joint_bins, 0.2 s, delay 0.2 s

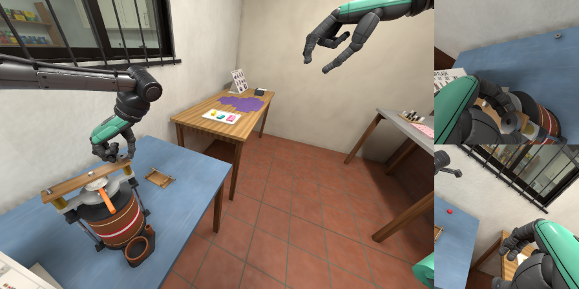R joints 89 82 -29 96 111 -87 -11, 434 -375 548, 28 20 -94, 77 54 35, 30, tips 15 24 124, 24 69 126, 6 69 125, -10 40 66, -22 39 59. L joints 127 13 -118 79 99 -107 140, 535 116 299, 0 0 -100, -6 -100 0, 26, tips 15 -26 125, 24 -67 126, 6 -68 125, -10 -40 66, -22 -40 59. Torso joints 239. Base. Head -19 27. Camera 145 -30 569, 78 -29 -56, -32 -95 4

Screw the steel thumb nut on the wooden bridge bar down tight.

128 128 128 128 128 128 128 81 128 128 128 128 128 128 128 128 128 128 128 128 128 128 128 128 128 128 128 128 128 128 21 128 118 126 127 130 126 128 129 127 128 128 127 128 128 128 128 128 128 128 128 128
